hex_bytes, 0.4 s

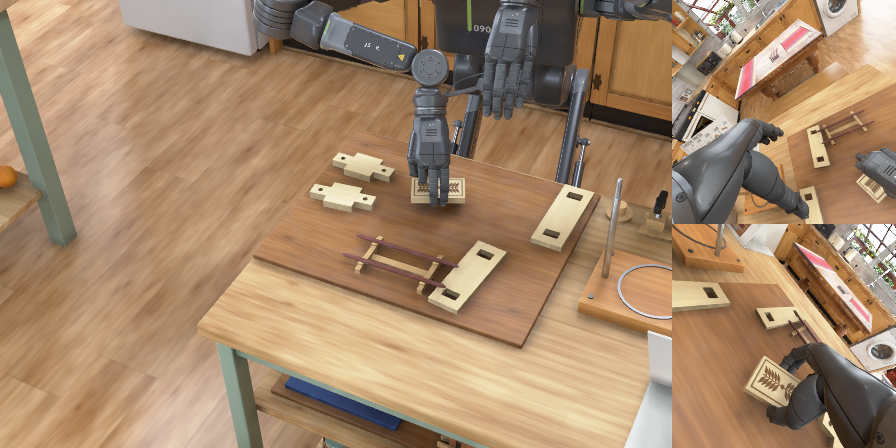R 117 1198 1453, 0 100 1, -7 1 -100, 54, tips 15 12 124, 24 81 126, 6 81 125, -11 43 56, -22 42 51. L 208 932 1373, 0 100 0, 32 0 95, 96, tips 15 12 123, 21 -106 124, 4 -106 125, -13 -107 122, -28 -104 102. Base. Camera 1251, -4 66 75, 100 6 0

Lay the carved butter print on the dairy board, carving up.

66C83B829814819B66994800800800800800800800800800800800800800800800800800800800800800000800800800800800800800800800800800800800800800800800800
